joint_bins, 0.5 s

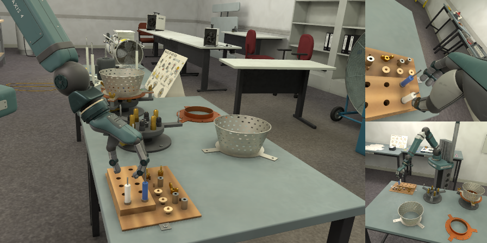R joints -11 34 112 -6 0, 620 128 106, 6 1 -100, 98 19 6, 36, tips 15 21 124, 24 72 125, 6 72 125. Torso joints 640. Base. Camera 1054 -402 459, -46 83 -32, 86 50 5

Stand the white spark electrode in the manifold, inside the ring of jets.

128 135 128 122 128 71 128 132 128 128 125 128 128 123 128 128 128 128 128
